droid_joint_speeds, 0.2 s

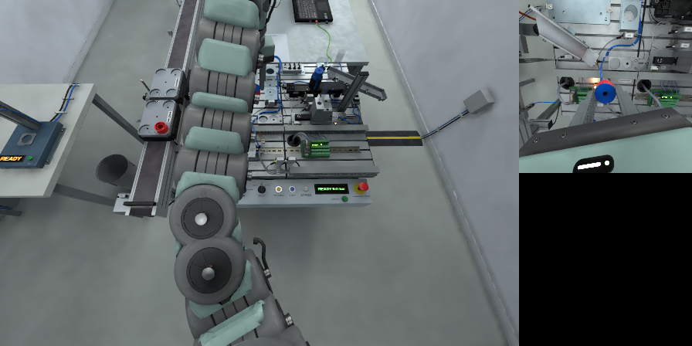R joints -25 36 16 3 -10 -39 156, 775 11 1042, 0 0 -100, 26 -97 0, 39. Torso joints 193. Base. Camera 276 -1 1495, 36 0 -93, -1 -100 0

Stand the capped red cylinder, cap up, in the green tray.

[0.01, 0.00, 0.00, 0.00, 0.00, 0.00, 0.00, 0.74, 0.000, -0.018, 0.026, 0.00]
